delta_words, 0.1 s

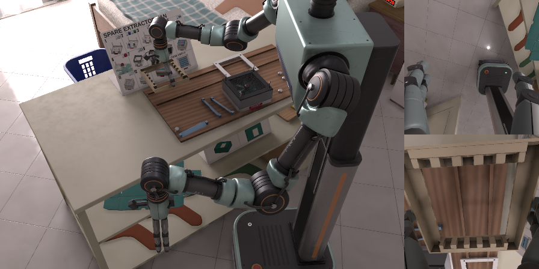R -191 1076 1432, 0 100 0, -49 0 87, 126, tips 0 -92 134, 12 90 136, -12 90 136. L -135 1021 629, 0 100 0, -5 0 100, 126, tips 0 75 145, 12 -74 147, -12 -74 147. Base. Camera 1214, -1 71 70, 100 2 0

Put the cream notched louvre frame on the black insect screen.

R left 1 near 1t500511506i500491505m500491505 L left 1 down 1 near 1 B496498500
